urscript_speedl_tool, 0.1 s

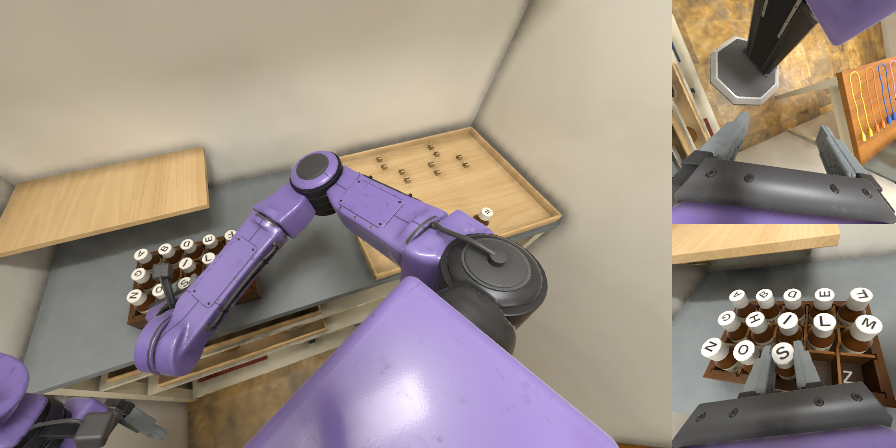R -322 550 221, -40 61 68, 86 0 51, 28. L -275 477 -74, 34 86 -36, -18 -32 -93, 94. Base. Head -44 55. Camera 642, 0 82 57, 100 0 0

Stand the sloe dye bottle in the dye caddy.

speedl(in_tool([0.000, 0.000, 0.000, 0.00, 0.00, 0.00]), a=5) # right
rq_move(254) # right
speedl(in_tool([0.000, 0.000, 0.000, 0.00, 0.00, 0.00]), a=5) # left
rq_move(0) # left
set_base([0.000, 0.000, 0.00])
set_head([0.00, 0.00])
